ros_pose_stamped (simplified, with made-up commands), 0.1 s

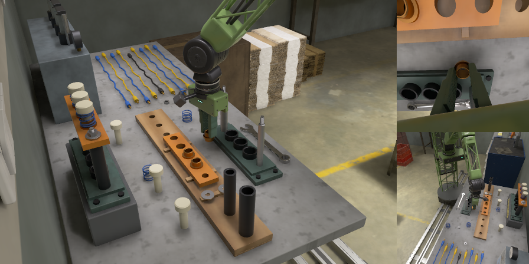R 963 -147 37, 0 0 -100, 86 -52 0, 23. Base. Camera 660 679 600, 32 -79 -53, -94 -35 -4
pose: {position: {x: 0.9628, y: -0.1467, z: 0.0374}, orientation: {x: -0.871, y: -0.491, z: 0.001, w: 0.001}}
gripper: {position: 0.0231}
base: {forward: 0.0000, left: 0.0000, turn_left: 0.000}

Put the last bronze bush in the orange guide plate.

pose: {position: {x: 0.9675, y: -0.1404, z: 0.0698}, orientation: {x: -0.833, y: -0.554, z: 0.001, w: 0.001}}
gripper: {position: 0.0133}
base: {forward: -0.0001, left: 0.0001, turn_left: 0.000}
